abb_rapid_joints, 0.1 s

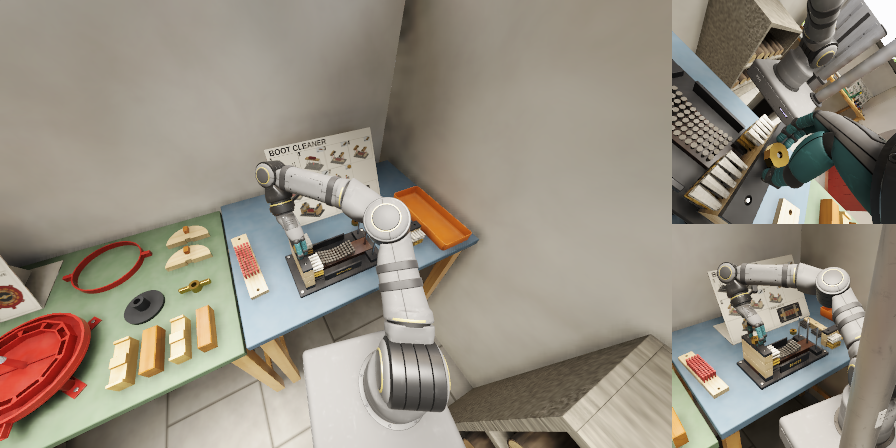R joints -164 -61 -104 71 -34 116 -137, 414 153 139, 0 0 -100, -98 -20 0, 39, tips 12 12 105, 20 64 105, 5 65 105. Torso joints 506. Base. Camera 17 140 657, 66 -16 -74, -23 -97 0
MoveAbsJ [-163.6,-61.5,-104.4,70.6,-33.8,115.5,-136.5], vmax, fine, tool0;
g_MoveTo 39.5;
Set_thumb [12.3,12.4,104.6];
Set_index [20.0,64.2,105.1];
Set_middle [5.2,64.8,105.1];
Set_torso [505.6];
Set_base [0.0,0.0,0.0];

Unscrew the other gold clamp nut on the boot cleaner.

MoveAbsJ [-163.2,-61.4,-104.5,70.6,-32.8,114.8,-134.6], vmax, fine, tool0;
g_MoveTo 38.9;
Set_thumb [12.7,13.6,104.6];
Set_index [20.0,64.8,105.1];
Set_middle [5.3,65.0,105.0];
Set_base [-0.1,0.1,0.0];
